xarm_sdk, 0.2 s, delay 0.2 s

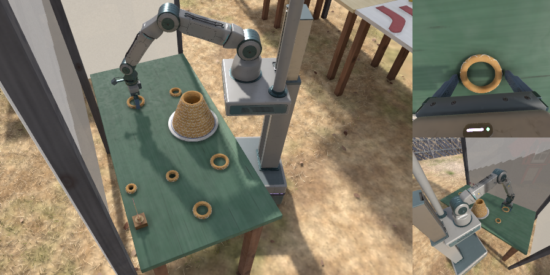R 646 -35 20, 0 1 -100, 34 -94 -1, 110. Base. Camera 293 1309 1207, -2 -66 -75, -100 3 0
arm.set_servo_cartesian([646.2, -34.6, 19.6, -179.6, -0.3, 19.9])
arm.set_gripper_position(848)
base.move(0.0, 0.0, 0.0)

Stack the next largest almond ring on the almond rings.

arm.set_servo_cartesian([646.7, -34.5, 15.3, -179.6, -0.3, 19.8])
arm.set_gripper_position(850)
